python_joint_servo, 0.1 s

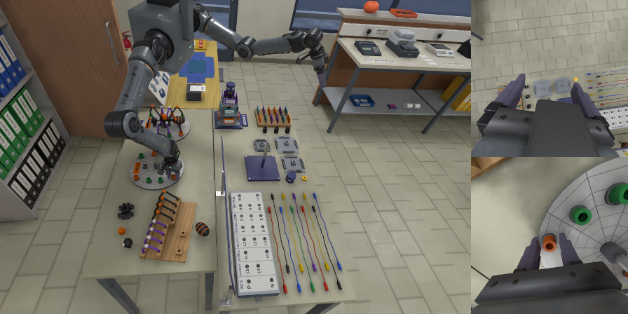R joints 20 74 -94 113 -20 -36 14, 132 -368 30, 0 0 -100, -100 0 0, 39. L joints 68 -8 -16 52 -3 -92 21, 775 92 521, 50 6 -87, 4 -100 -5, 94. Torso joints 607. Base. Camera 581 -1140 1133, -11 68 -73, 97 24 8
right.servo_j([0.351, 1.295, -1.647, 1.964, -0.348, -0.633, 0.238])
right.gripper.move(0.039)
left.servo_j([1.185, -0.143, -0.275, 0.913, -0.055, -1.608, 0.363])
left.gripper.move(0.094)
torso.move(0.607)
base.move(0.000, 0.000, 0.000)

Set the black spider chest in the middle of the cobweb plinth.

right.servo_j([0.352, 1.303, -1.645, 1.975, -0.353, -0.635, 0.240])
